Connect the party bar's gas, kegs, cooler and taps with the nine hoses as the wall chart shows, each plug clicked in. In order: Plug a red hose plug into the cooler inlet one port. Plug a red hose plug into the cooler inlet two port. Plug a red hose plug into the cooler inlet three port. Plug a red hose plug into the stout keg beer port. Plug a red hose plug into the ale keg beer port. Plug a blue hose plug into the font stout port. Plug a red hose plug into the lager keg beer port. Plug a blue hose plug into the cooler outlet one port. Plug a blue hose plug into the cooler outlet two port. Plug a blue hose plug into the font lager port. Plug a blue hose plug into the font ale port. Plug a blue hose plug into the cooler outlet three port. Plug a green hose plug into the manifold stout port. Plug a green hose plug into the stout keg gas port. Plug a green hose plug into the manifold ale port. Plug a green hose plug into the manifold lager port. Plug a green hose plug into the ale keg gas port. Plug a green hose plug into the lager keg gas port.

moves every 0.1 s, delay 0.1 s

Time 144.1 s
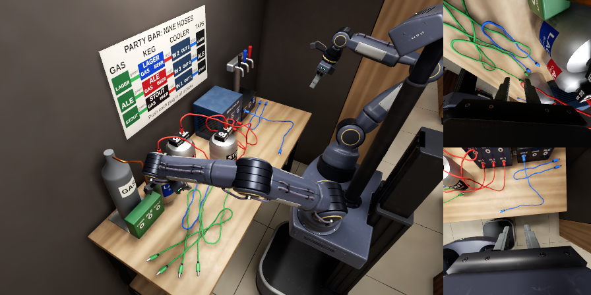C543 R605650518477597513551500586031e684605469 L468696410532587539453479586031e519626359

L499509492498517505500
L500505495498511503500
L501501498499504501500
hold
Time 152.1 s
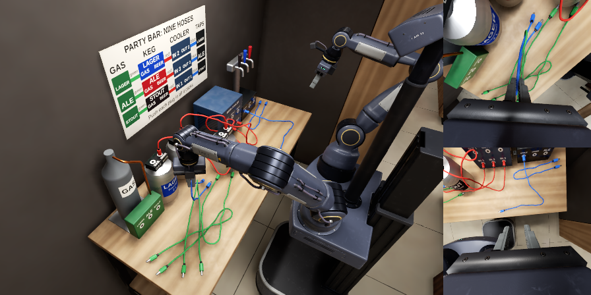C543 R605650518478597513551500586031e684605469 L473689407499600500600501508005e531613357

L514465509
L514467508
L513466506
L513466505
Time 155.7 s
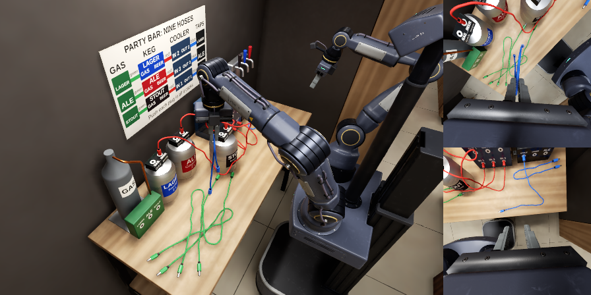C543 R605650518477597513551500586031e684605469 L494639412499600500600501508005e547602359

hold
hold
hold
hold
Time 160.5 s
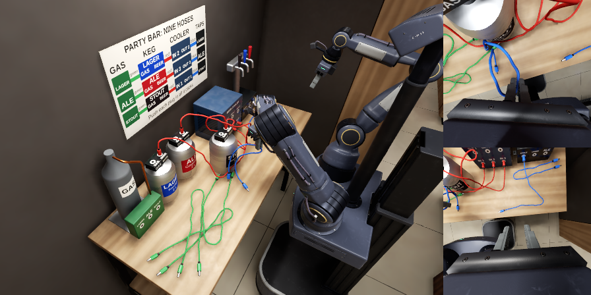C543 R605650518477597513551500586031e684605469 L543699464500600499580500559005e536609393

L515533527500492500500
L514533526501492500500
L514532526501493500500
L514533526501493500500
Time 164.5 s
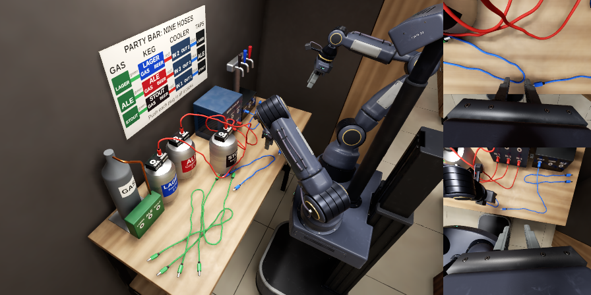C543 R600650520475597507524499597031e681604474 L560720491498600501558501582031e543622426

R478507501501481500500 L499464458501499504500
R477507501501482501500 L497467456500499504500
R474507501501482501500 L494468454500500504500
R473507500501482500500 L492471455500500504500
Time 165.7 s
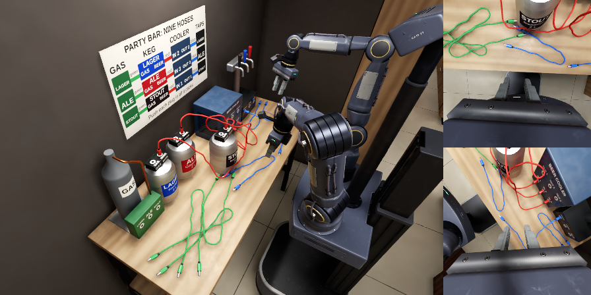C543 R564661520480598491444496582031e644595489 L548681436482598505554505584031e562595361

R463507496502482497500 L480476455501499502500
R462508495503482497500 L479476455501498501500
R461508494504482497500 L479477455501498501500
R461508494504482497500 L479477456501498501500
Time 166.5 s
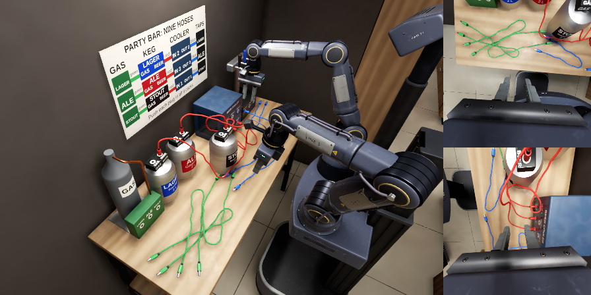C543 R530669516495600492409499542031e606602494 L530661398479597509550503587031e596601335

R469518494504483498500 L485479457
R474522494504483499500 L488480461501498501500
R484526497503487500500 L493484471501498501500
R493528499502492500500 L498488481501498501500
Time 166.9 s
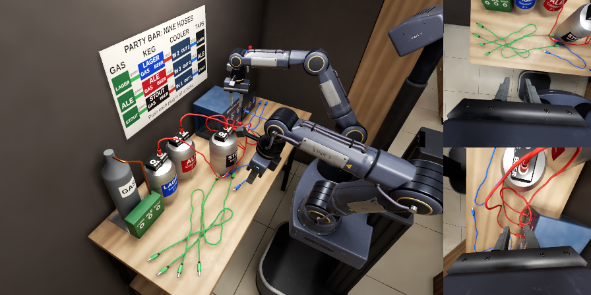C543 R515678513500600499401500513031e589611493 L523652379478597512547500588031e604604333

R499525500501496500500 L501494491500499501500
R501520500
R501511500e498501498 L501499500
hold
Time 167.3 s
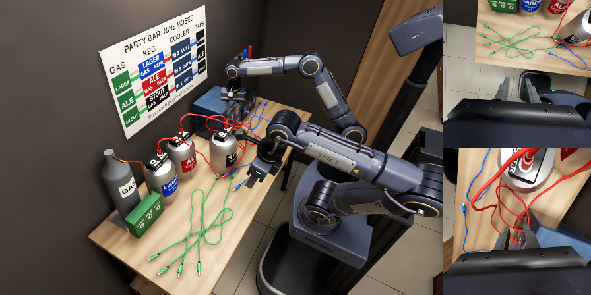C543 R514687513501600500400501508031e588613494 L523650375477597512546500589031e605604333

hold
hold
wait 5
R502499501 L502500501
R502499502
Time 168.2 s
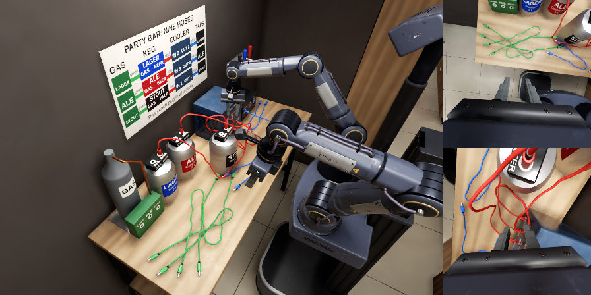C543 R514688513500600500400500508031e587613493 L522649375477597512546500589031e605604333

hold
R501500500
hold
R501500500500501500495
R502504501500504500500
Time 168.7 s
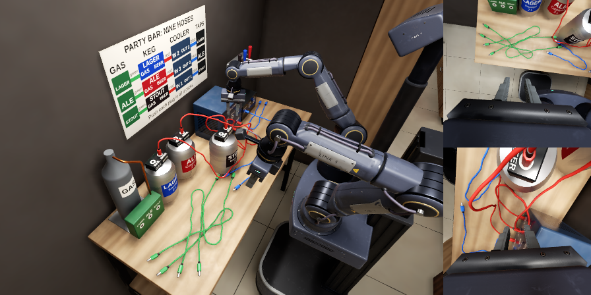C543 R514688514501600500400501509031e587613493 L523650375477597512546500589031e605604333

R502509502500506501500
R502511503500508501500
R503511503500509500500
R503511502500508500500
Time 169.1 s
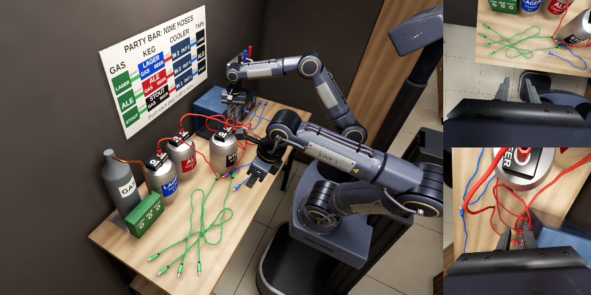C543 R514692514500600500401500516026e587613493 L523650375477597512546500589031e605604333

R502511502500508500500
R502511503500509500500
R502511503500508500500
R502511502500505501500
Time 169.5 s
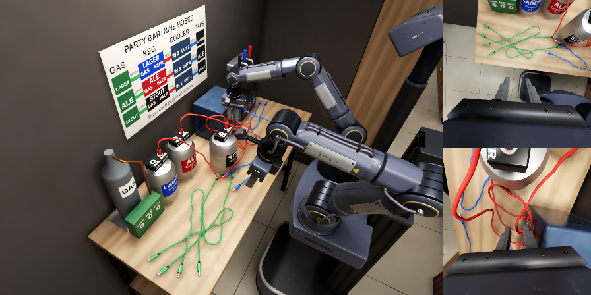C543 R515697515500600500404500529026e586614494 L523650375477597512546500589031e605604333

R502511500500503501500
R501511500
R501512500
R501512500
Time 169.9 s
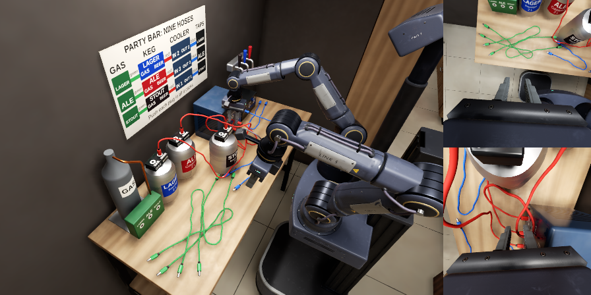C543 R515702516499600500406500534026e585615494 L523649375477597512546500589031e605604333

R501511500
R501507500
hold
hold
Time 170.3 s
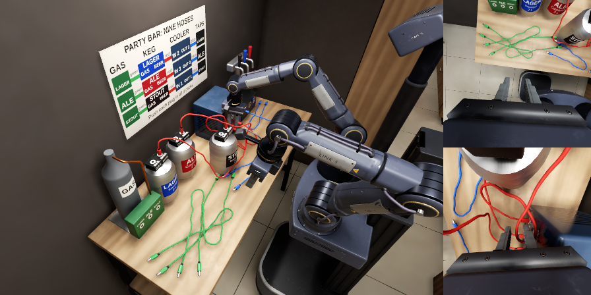C543 R515707516499600500406500534026e584617495 L523650375477597512546500589031e605604333

R501499500500500500474
hold
hold
hold
hold
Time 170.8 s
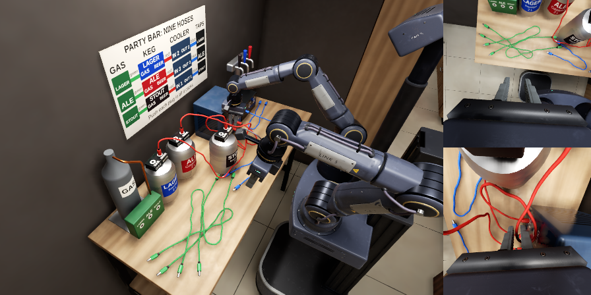C543 R515707516500600500406500534007e584617495 L523650375477597512546500589031e605604333

hold
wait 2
R497495494500497500500
R492492488500494500500
R487490486501493500500
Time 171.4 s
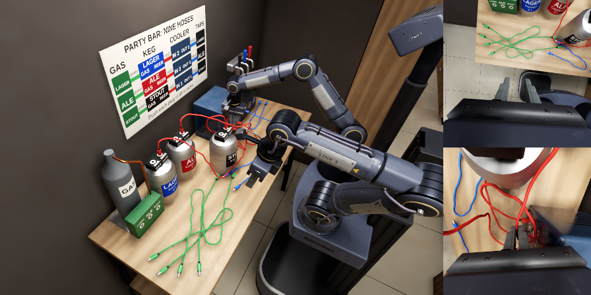C543 R514706515500600500405500533005e584617494 L523649376477597512546500589031e605604333

R485491485500492500500
R483492486500491500500
R482493487500491500500
R481494489500491501500
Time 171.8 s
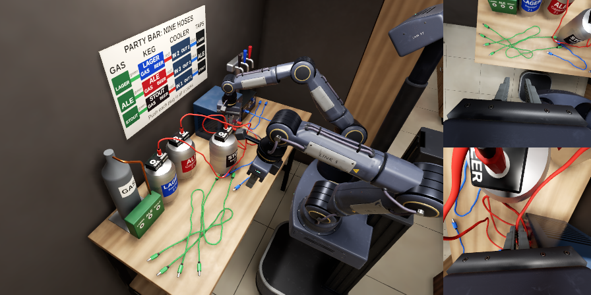C543 R508702509500600500402500522005e580619492 L523649375477597512546500589031e605604333

R480496492500491501500
R480499498500491500500
R479501502499491500500
R479503507499491501500
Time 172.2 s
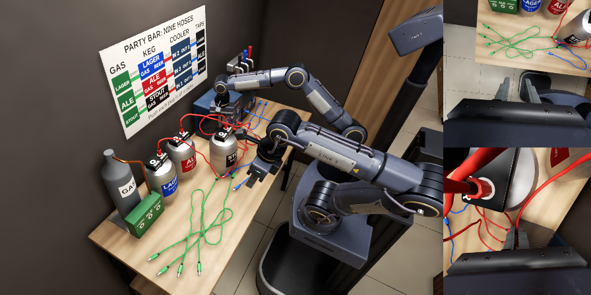C543 R500701506500600501400500509005e574625490 L523649375477597512546500589031e605604333

R479504509500491502500
R482506512500492501500
R488506512500494501500 L501499500
R495504509501496501500
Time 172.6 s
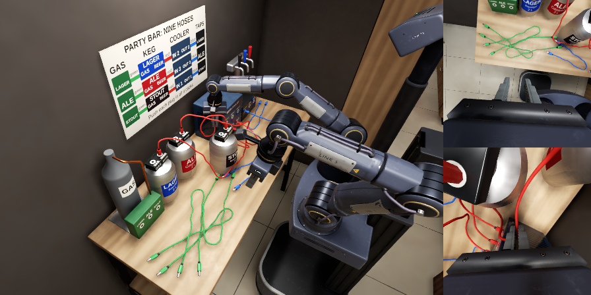C543 R491703509500600500400500497006e567636491 L523650375477597512546500589031e605604333

R500500504
R501499501
hold
hold
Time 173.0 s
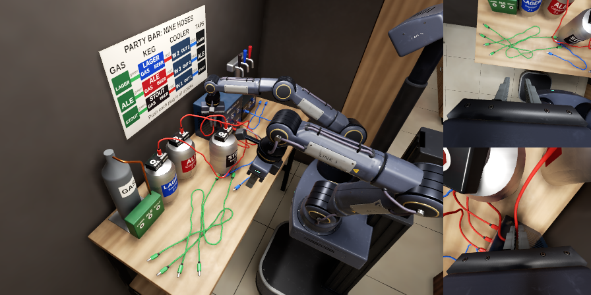C543 R490704511499600500400500493005e566639492 L523649375477597512546500589031e605604333

R501500501500500500526
hold
hold
hold
hold
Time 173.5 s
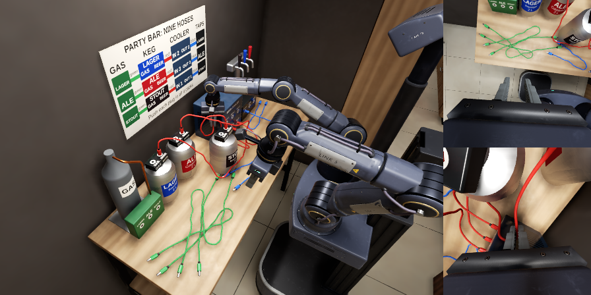C543 R490704511500600500400500493005e565639492 L523649375477597512546500589031e605604333

R502499500
hold
hold
hold
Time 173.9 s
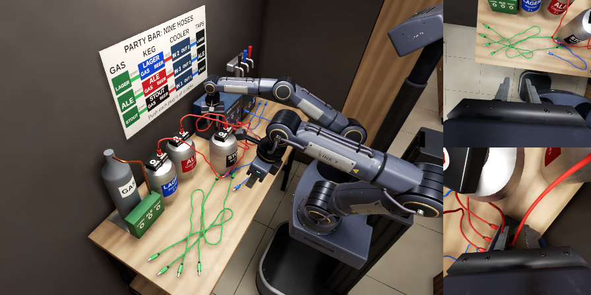C543 R489704511500600501400500493031e565639491 L523649375477597512546500589031e605604333

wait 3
R502498501
R502490501
R502480501
R502472501
R502472500
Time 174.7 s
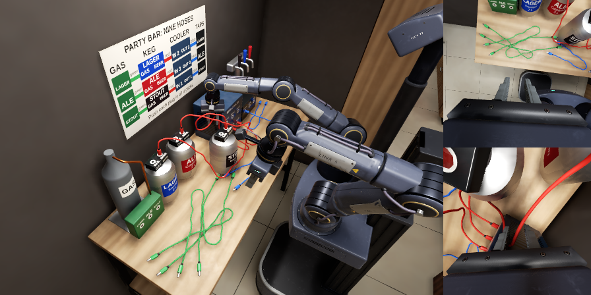C543 R489700512500600500400500493032e566638491 L523649375477597512546500589031e605604333

R501472500
R501473499
R501473499
R502475500
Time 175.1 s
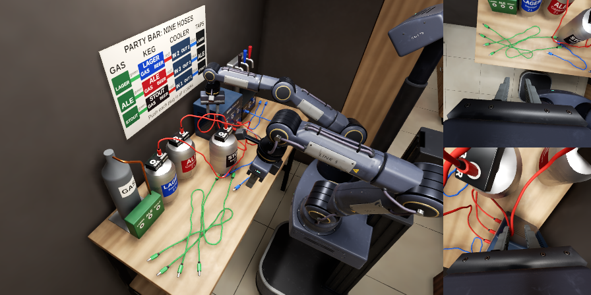C543 R489687511499600500400500493031e564641489 L523649375477597512546500589031e605604333

R503484500
hold
hold
R502500499
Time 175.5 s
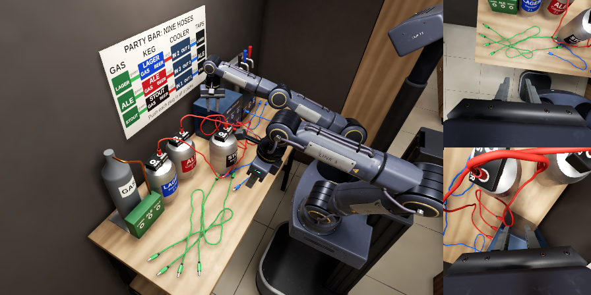C543 R490681512499600501400499493031e561646488 L523649375477597512546500589031e605604333

hold
hold
R508493503499502499500
R516486507498504498500
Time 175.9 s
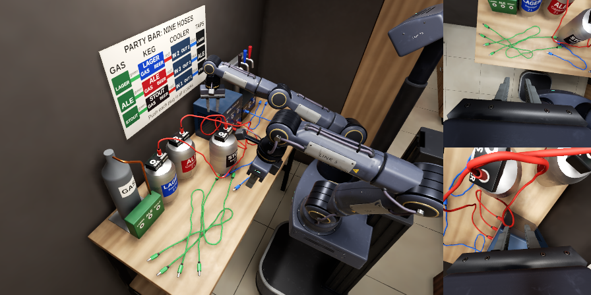C543 R490681511500600500400500493031e562645488 L523649375477597512546500589031e605604333

R528481511496506496500
R539479513494507494500
R547480514493507492500
R551482514491508490500
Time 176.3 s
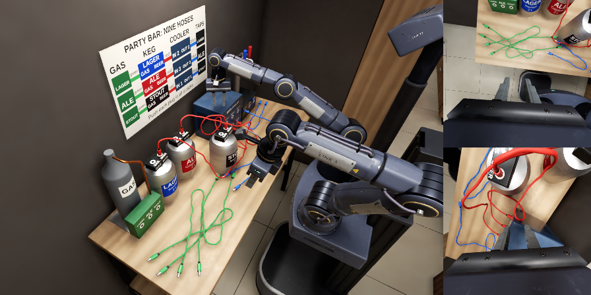C543 R500674515505600495400505501031e569634493 L523649375477597512546500589031e605604333

R553487512489508490500
R554492509489508490500
R556499505489507491500
R555505502489507493500e538474511
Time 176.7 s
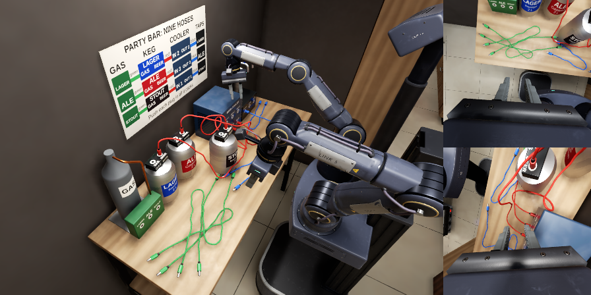C543 R522669521518596479403520511031e583622501 L523649375477597512546500589031e605604333

R552513498490507496500e540475508
R548519494492506498500
R546525491494505500500
R542528489495505503500
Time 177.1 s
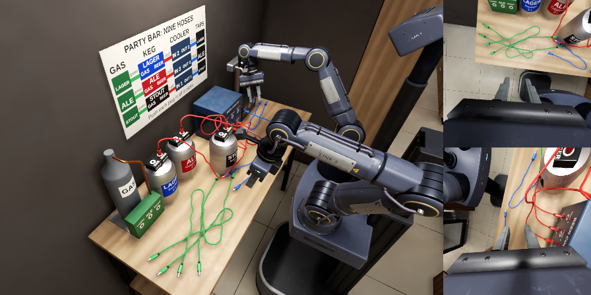C543 R546676520521590463406529517031e605609505 L523649376477597512546500589031e605604333

R538532487497505505500
R535535485498505506500
R532537484500504508500
R531539483501504509500
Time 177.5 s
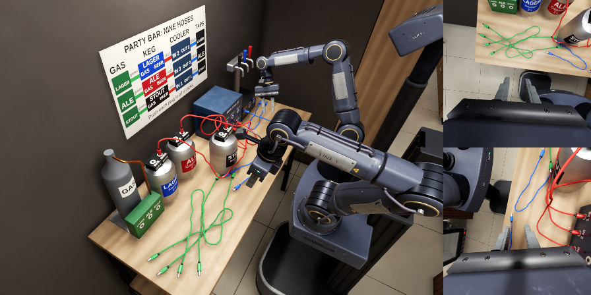C543 R560688515512590458405524522031e616604505 L523649376477597512546500589031e605604333

R529540483502504510500
R527541484502505510500
R524542485502505509500
R521543487501504508500
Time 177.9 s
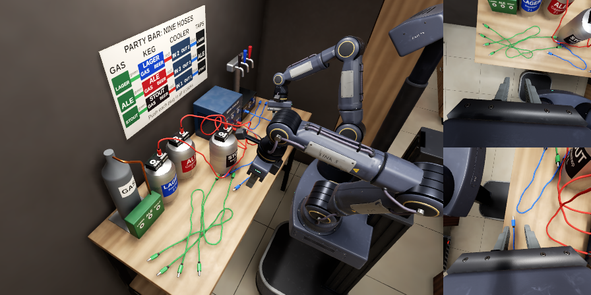C543 R573706508497591459405509529031e627601504 L523649375477597512546500589031e605604333

R516542491501503506500
R511540494500503504500
R505531497
R502522499500501501500
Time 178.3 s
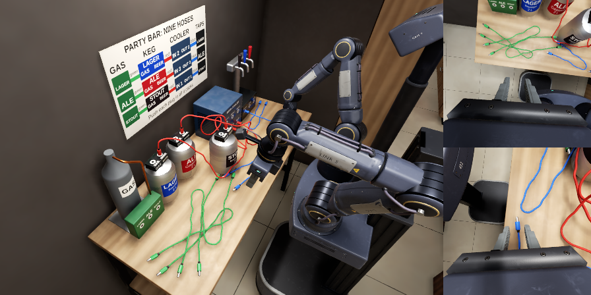C543 R580726503486591460406500534031e624607511 L523649376477597512546500589031e605604333

R500511500
hold
hold
hold
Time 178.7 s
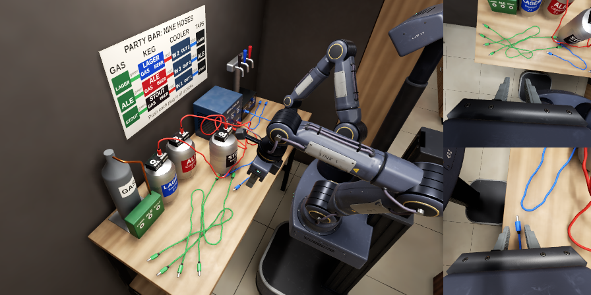C543 R580730503485591460406500535031e623608513 L523649376477597512546500589031e605604333

hold
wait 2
R500508499500499500500e491505503
R499515498500498500500
R498514498
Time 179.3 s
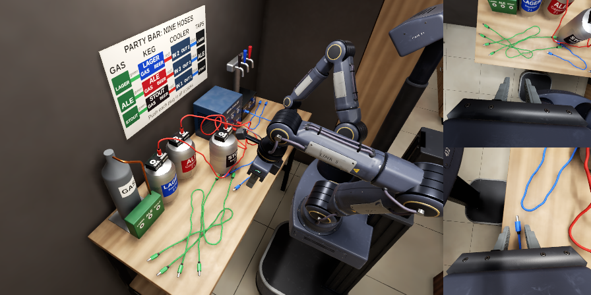C543 R579734503486591460406500533031e620610515 L523649375477597512546500589031e605604333

R499509499500499500500
R501507500
R501506500
R501506500
